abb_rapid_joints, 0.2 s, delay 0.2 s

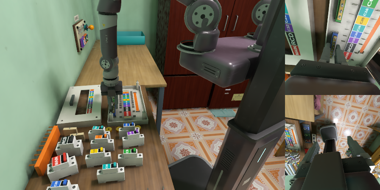R joints -8 10 7 115 0 48 8, 388 -143 370, 0 0 -100, 0 -100 0, 94. L joints 49 50 35 91 -2 4 113, 277 441 38, -1 -1 -100, -35 -94 1, 19. Torso joints 828. Base. Camera -372 630 502, 75 -40 -52, -46 -89 2
T_ROB_R: MoveAbsJ [-7.7,9.5,7.2,115.3,0.0,48.0,7.7], vmax, fine, tool0;
T_ROB_R: g_MoveTo 94.0;
T_ROB_L: MoveAbsJ [49.1,50.4,35.1,91.3,-2.2,3.7,112.6], vmax, fine, tool0;
T_ROB_L: g_MoveTo 18.9;
Set_torso [828.1];
Set_base [0.0,0.0,0.0];

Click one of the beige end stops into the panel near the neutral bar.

T_ROB_R: MoveAbsJ [-7.8,9.5,7.2,115.3,0.0,48.0,7.8], vmax, fine, tool0;
T_ROB_L: MoveAbsJ [53.4,41.4,32.2,96.2,-0.9,10.9,107.1], vmax, fine, tool0;
T_ROB_L: g_MoveTo 58.9;
Set_base [0.0,0.1,0.0];
